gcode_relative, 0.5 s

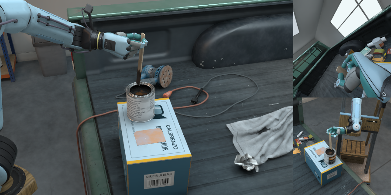R 747 -272 518, 86 -49 -13, -50 -87 0, 9, tips 18 30 107, 18 63 108, 6 45 63, -10 43 56, -22 42 51. Camera -123 -778 982, 71 41 -57, 50 -87 1

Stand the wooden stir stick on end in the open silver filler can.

G91 G1 X5.1 Y-5.2 Z-36.3 A0.0 B0.0 C0.0 S0.0
